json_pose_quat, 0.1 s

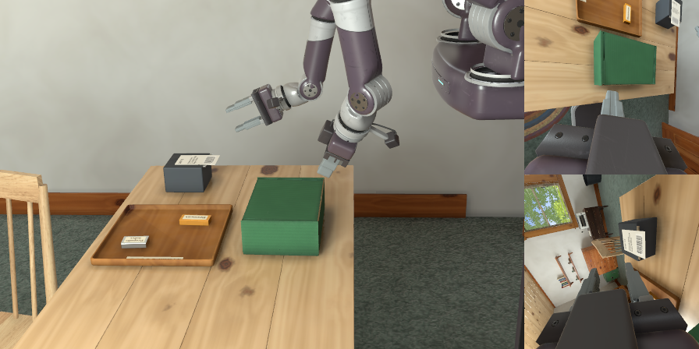R 638 -302 981, 92 -2 -38, -38 1 -92, 48. L 390 151 1004, 37 -44 -82, -21 -90 39, 0. Base. Camera 373 1487 1520, 10 -93 -36, -99 -9 -5
{"right": {"position": [0.638, -0.302, 0.981], "rotation": [0.388, -0.580, 0.596, -0.397], "gripper": 0.048}, "left": {"position": [0.390, 0.151, 1.004], "rotation": [0.217, 0.952, -0.063, 0.209], "gripper": 0.000}, "base": [0.000, 0.000, 0.000]}

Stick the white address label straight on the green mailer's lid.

{"left": {"position": [0.380, 0.202, 1.022], "rotation": [0.202, 0.953, -0.064, 0.218]}}
